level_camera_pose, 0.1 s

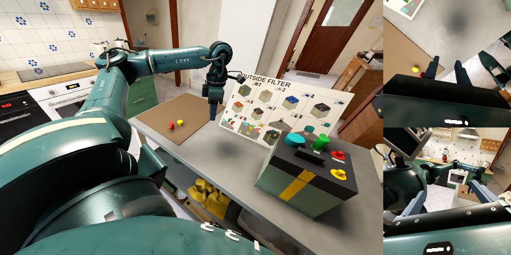R 309 32 24, -89 7 45, 40 -36 84, 110. L 82 277 427, 0 100 0, -10 0 -100, 39. Base. Head 48 39. Camera 455, 0 63 78, 100 0 0
R577508256411507545540464584110 L521569357500600500490500400039 B500500500 E500500

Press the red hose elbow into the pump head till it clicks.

L516571360500600500506500400039
